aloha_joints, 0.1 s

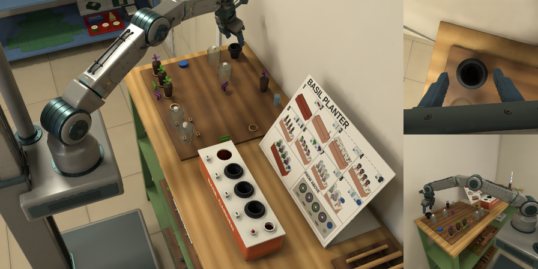R joints -28 63 1 43 -4 55 9, 750 359 97, 32 12 -94, 35 -94 0, 67. Torso joints 524. Base. Camera 113 -1039 1174, 23 65 -73, 94 -35 -1
[-0.484, 1.094, 0.018, 0.749, -0.068, 0.955, 0.159, 0.61, 0.524, 0.000, 0.000, 0.000]

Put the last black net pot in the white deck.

[-0.483, 1.106, 0.018, 0.752, -0.068, 0.940, 0.159, 0.61, 0.524, 0.000, 0.000, 0.000]
